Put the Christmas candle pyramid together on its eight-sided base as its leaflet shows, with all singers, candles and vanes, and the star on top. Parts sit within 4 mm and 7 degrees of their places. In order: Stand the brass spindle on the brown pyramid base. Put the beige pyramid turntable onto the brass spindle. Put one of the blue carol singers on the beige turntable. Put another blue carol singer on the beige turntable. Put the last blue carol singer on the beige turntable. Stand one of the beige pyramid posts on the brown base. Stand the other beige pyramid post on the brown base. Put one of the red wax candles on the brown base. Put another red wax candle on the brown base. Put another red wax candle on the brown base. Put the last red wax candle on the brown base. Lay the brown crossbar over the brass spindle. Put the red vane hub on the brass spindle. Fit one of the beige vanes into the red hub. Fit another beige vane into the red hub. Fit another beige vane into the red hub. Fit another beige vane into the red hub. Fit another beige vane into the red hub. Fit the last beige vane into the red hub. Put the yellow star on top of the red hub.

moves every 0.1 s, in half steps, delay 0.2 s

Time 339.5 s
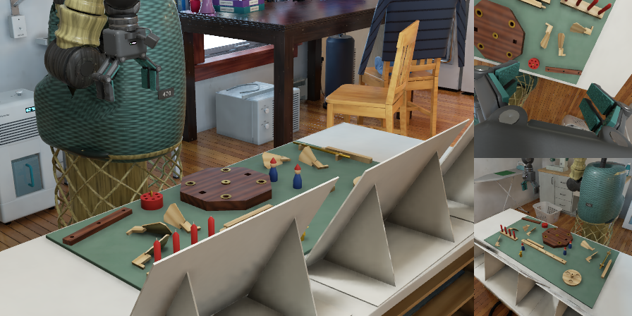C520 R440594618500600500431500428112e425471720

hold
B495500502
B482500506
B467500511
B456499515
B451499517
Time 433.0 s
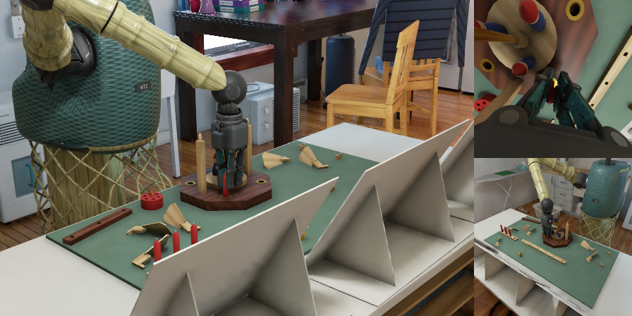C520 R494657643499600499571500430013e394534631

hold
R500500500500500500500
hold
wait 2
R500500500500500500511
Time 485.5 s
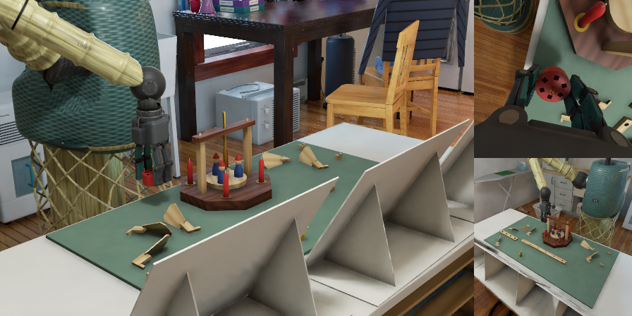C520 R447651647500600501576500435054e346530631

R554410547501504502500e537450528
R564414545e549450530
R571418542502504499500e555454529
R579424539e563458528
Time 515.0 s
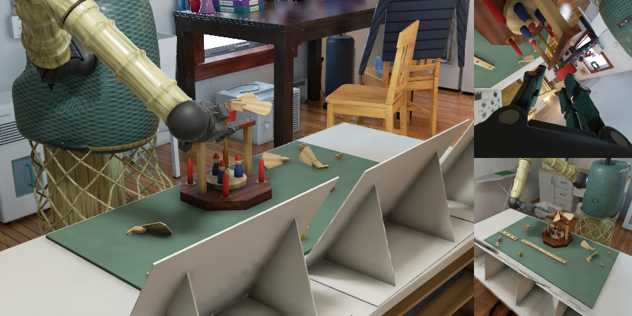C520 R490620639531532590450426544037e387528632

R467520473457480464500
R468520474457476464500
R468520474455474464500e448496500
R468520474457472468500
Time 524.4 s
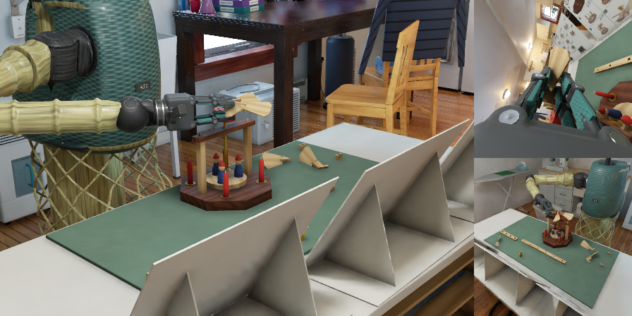C520 R492613648597503523497600500021e318604622

R501506502
hold
hold
hold
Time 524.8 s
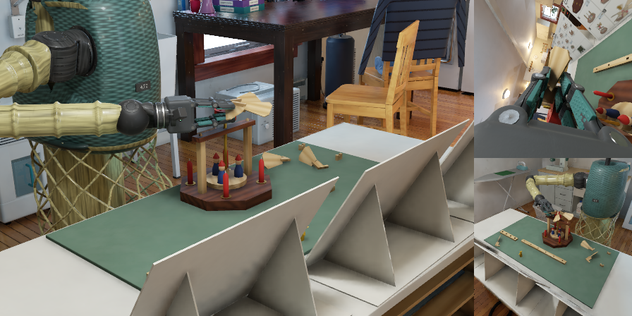C520 R492615648597503523497600500021e318605622

R505498502500494500500e505488496
R507496501500488500500e512472493
R512498502500482500500
R515498505501474502500e533462486
R517500504501468502500
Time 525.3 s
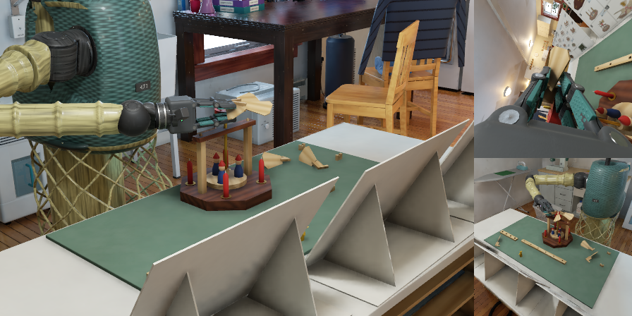C520 R493615648596502527498600500021e319603621

R519502505498466501500
R518500508498464501500
R519500509500464500500
R517500510500464500500
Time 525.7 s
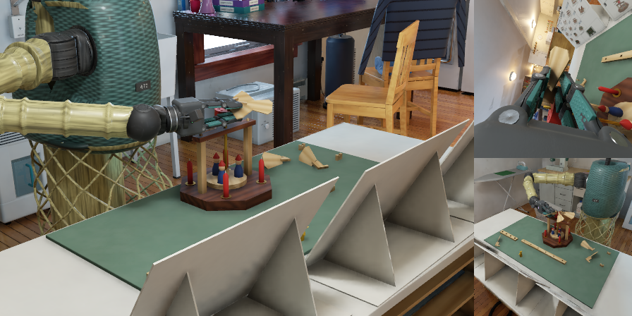C520 R496615649588502547498600500021e327596618

R517500510500464500500
R515498511500466500500
R516498513500466500500
R514498514500464500500
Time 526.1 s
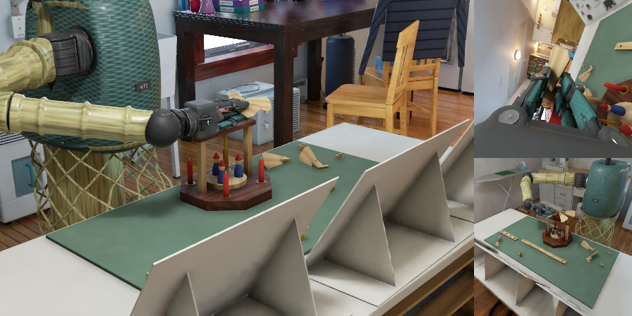C520 R500615651573502569498600499021e340593614

R514500514500464500500
R514500514500466500500
R512500514500470500500
R511500515500474500500
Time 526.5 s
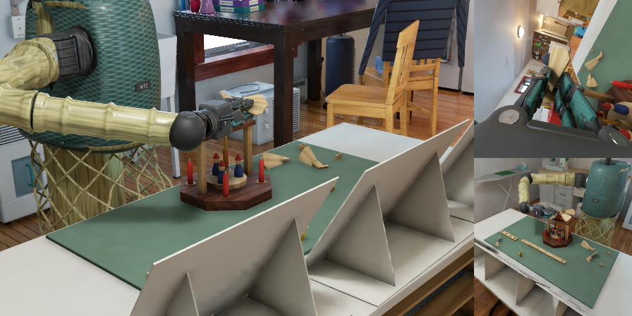C520 R503615653552502585498600499021e355592612

R508498514502478499500
R506498510502482499500
R504500509500484500500
R503500507500490500500
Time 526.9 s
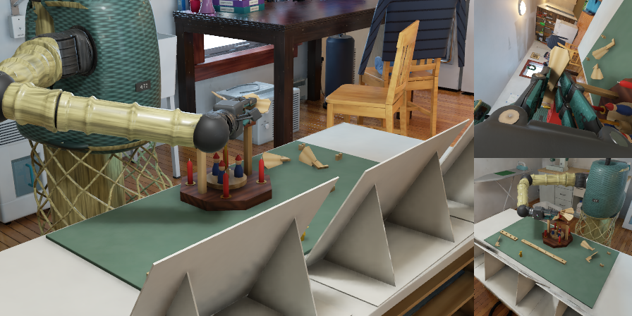C520 R505615656534501594498600499021e368591612

R502500506500494500500
hold
hold
R501498502
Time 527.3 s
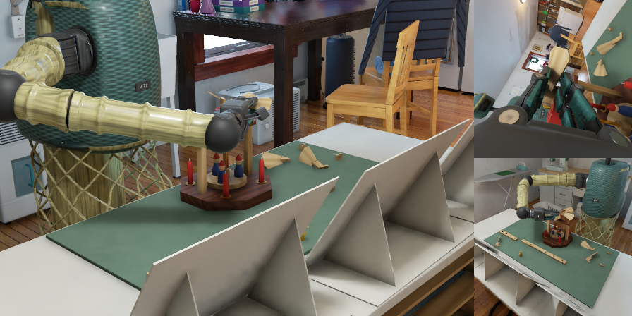C520 R505615657526501596499600499021e373591612

hold
hold
hold
R501500502500500500516
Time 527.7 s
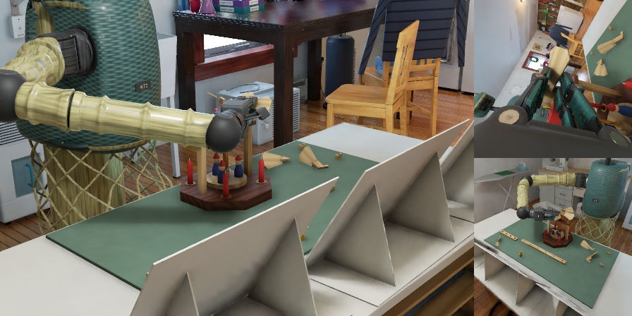C520 R505615657526501597499600499021e373591612

hold
hold
hold
hold
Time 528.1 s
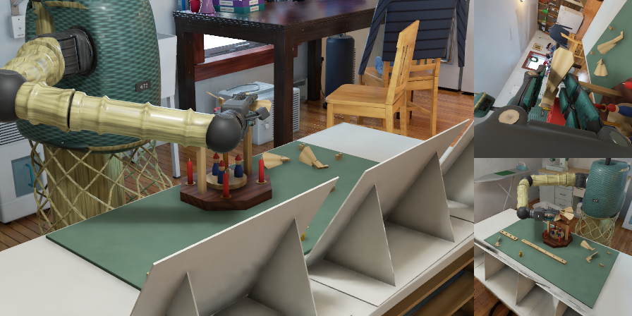C520 R505615658526501597499600499037e373591612

hold
hold
hold
R495498483
R493494466e496502500
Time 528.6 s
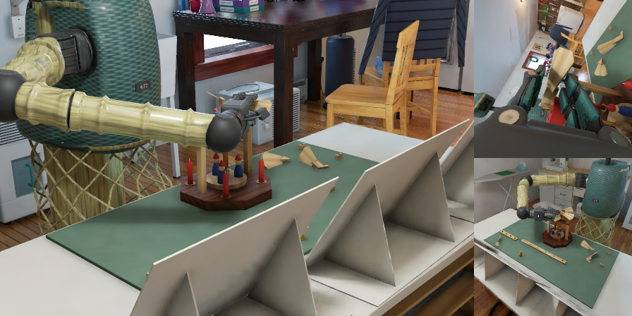C520 R505615658526501597499600499037e373591612

R493482462497500503500e496496500
R495464472492500508500
R503434492484500513500
R514412512476500521500
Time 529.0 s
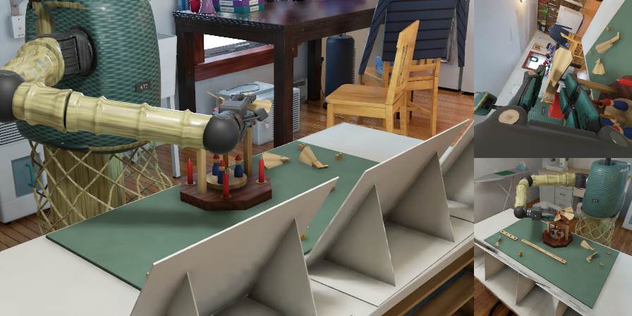C520 R504613652526502597498600499037e372591612

R535418537470502527500
R552442558467504531500
R565480575465506532500e566416523
R568510580464508532500
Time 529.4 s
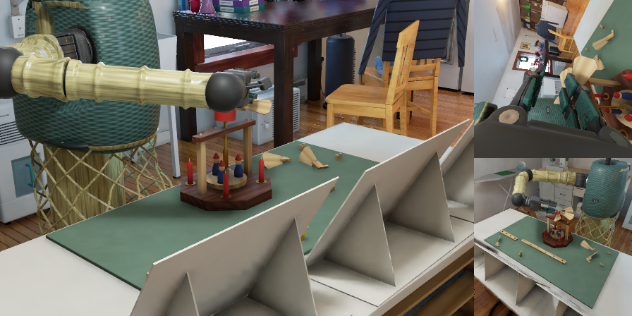C520 R507598653525520595483597484037e375575613

R564534582464510532500
R563546580461512531500
R560556577458514530500e587414553
R558562573457518531500e591410564
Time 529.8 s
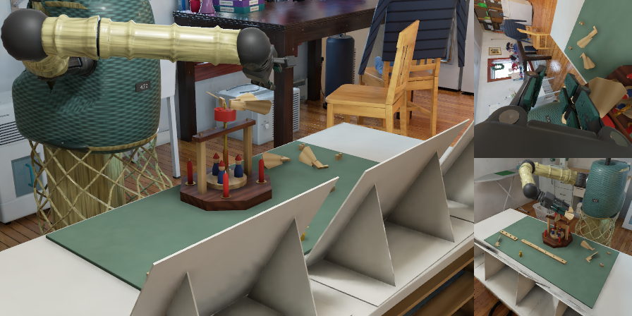C520 R521598669520549585460583462037e390557620

R554568568457520531500e596410575
R551570566455520527500e601412588
R550574564456520525500
R549576560457522522500
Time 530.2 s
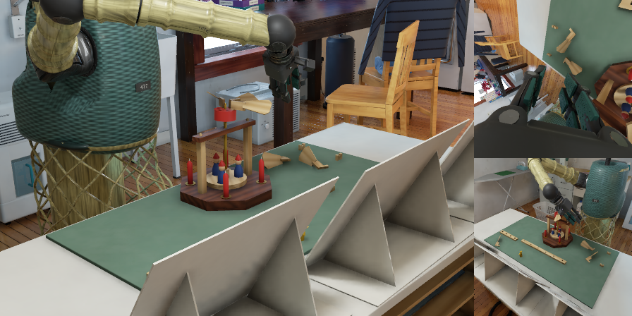C520 R534611685514576564438557446037e410539633

R544578555460522519500
R541582552461522516500e606460614
R540586549461520516500e603478613
R537590547462520513500e605488623
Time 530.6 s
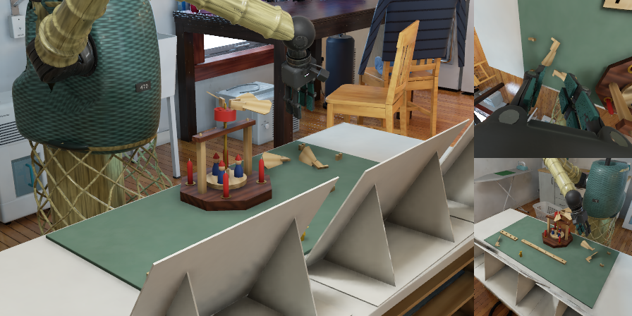C520 R544627698507593536422528444037e433523656

R533590543465518510500e598496622
R526586537471516508500e583514602
R517578525480512504500e564526566
R511568515488506503500e545530542
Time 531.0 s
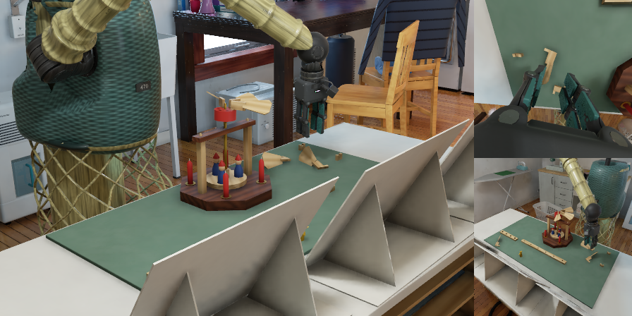C520 R552645708500599510412505452037e454521680

R508550508494502500500e529522523
R503536507
R500520504
hold
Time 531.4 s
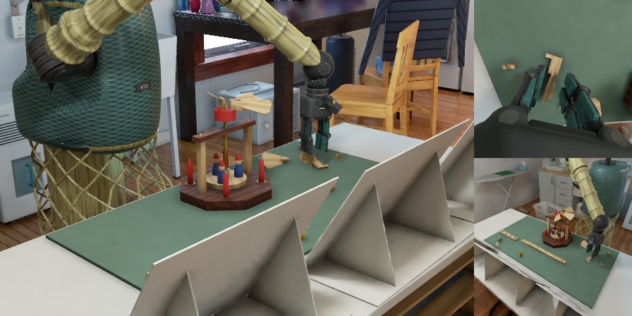C520 R555659712497600500410497457037e465527691

hold
hold
hold
hold
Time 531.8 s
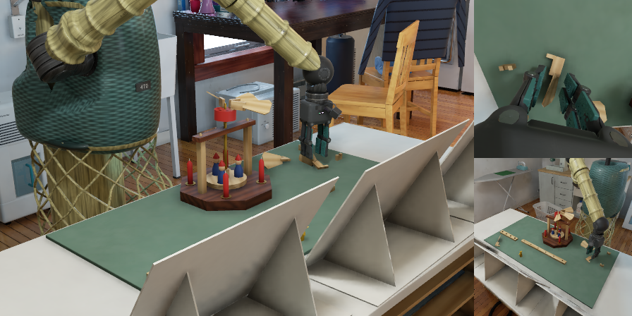C520 R555662713498600499410497457037e466528691

hold
hold
R499500498
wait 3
R500506500
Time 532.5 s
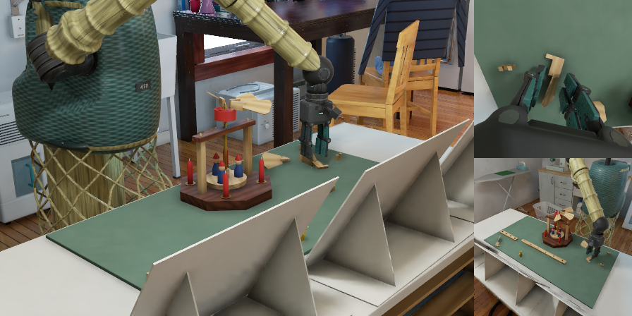C520 R555662712498600499410498457037e466528691

R499514498
R499522498
R500526500
R500522500
R500514500
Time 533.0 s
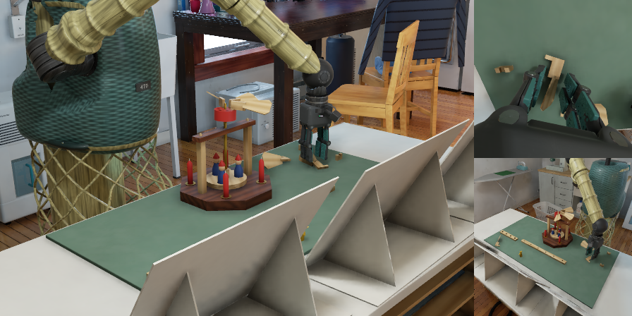C520 R555665712498600499410498457037e467529691

hold
hold
R500500500500500500476
hold
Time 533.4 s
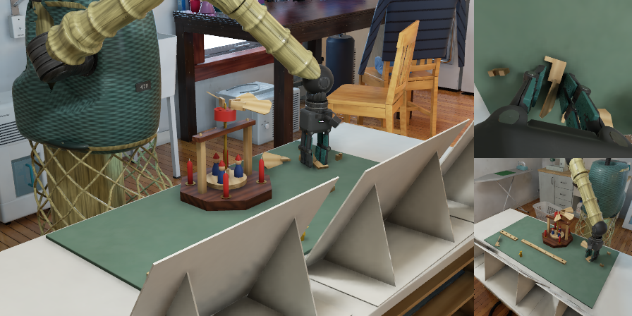C520 R555668712497600499410497457037e468531691

hold
hold
hold
hold
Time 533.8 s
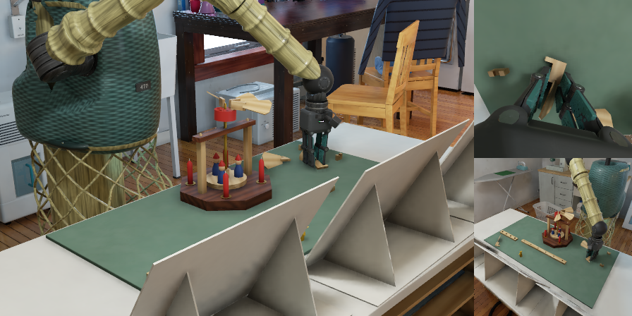C520 R555668712497600499410497457021e468531691

R498476501501508497500
R497450499504518494500
R494424496509532485500e449444482
R489412489515546479500e433432474
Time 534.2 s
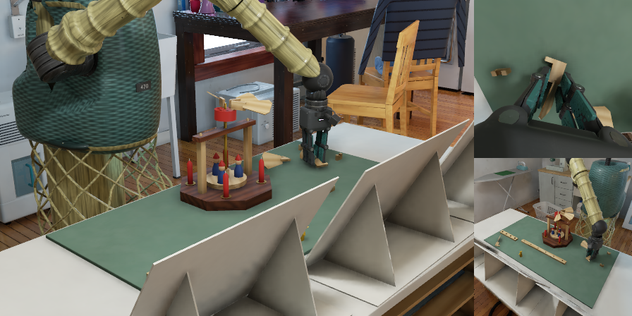C520 R555665712499600500408499461021e467529692

R484410483519554477500e421426472
R481414480522556480500
R477422477527554480500
R474426474528554480500
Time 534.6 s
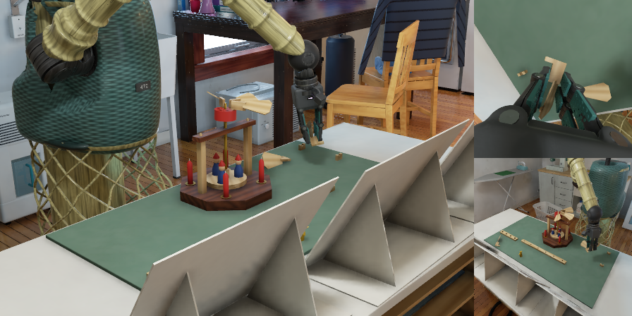C520 R553647709515598508401516495021e454515688

R471432471531554481500
R471436471533552484500
R470442469536550487500
R469446467538548487500e409492432
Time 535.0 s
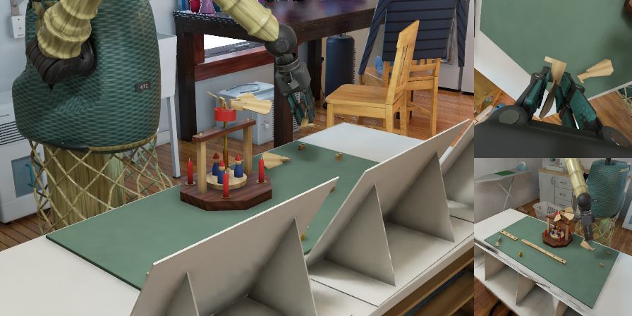C520 R547631703535592519411525539021e436503681

R467448466540546488500e406504424
R464450465543546489500e404512425
R464452465544544491500e403522421
R463454463546542492500e401532418
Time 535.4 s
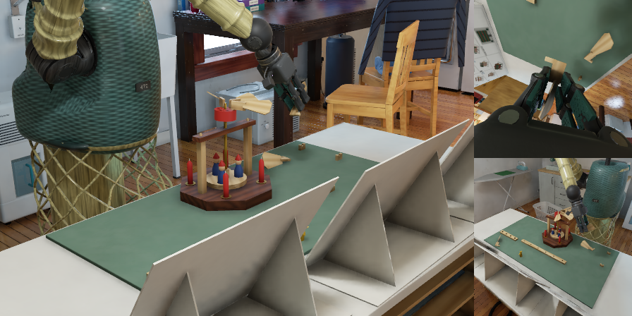C520 R540619696551581528434516574021e417501668

R462456461549540493500e400546416
R462458461551536492500e398558415
R462460460553534493500e396570415
R459462458554532495500e395582418
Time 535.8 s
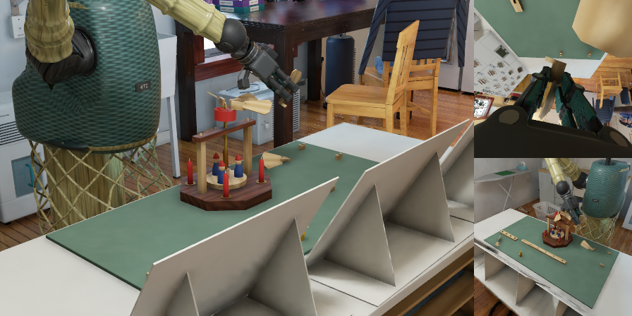C520 R532610688566566536461490592021e396507651

R457466459555530497500
R456466456557528496500
R455468454559524497500
R452472451561520496500
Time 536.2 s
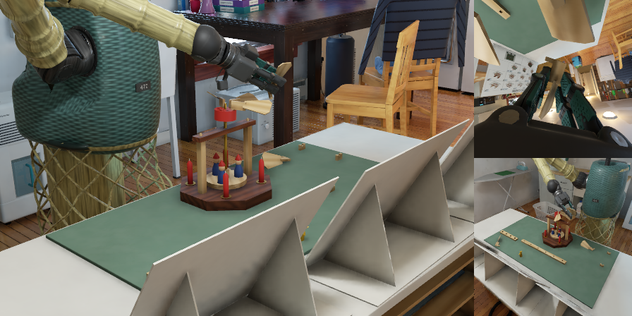C520 R523602678577548541483454587021e373522634

R451476449561518496500
R446480447562516498500
R442486444562512498500e408616475
R441494440562508498500e411616483
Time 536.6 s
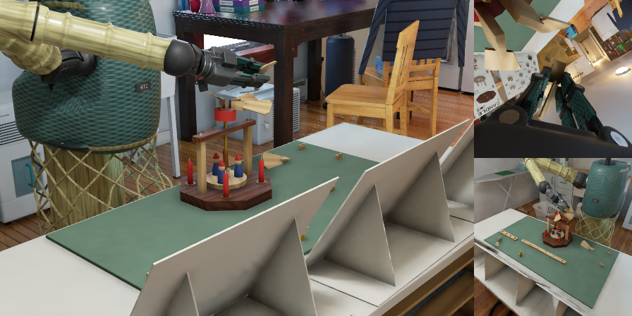C520 R512596667585527545494420560021e352545623

R442512439560506499500
R444530443556504499500
R460544460540500498500
R477552475523498499500
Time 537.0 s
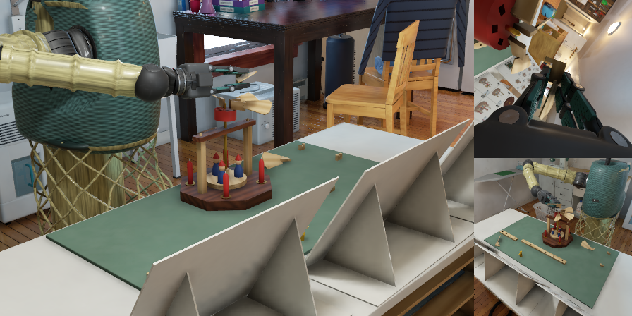C520 R499597654588506546497402519021e333568619

R491546489511500500500
R497532497
R499516503
R501506502
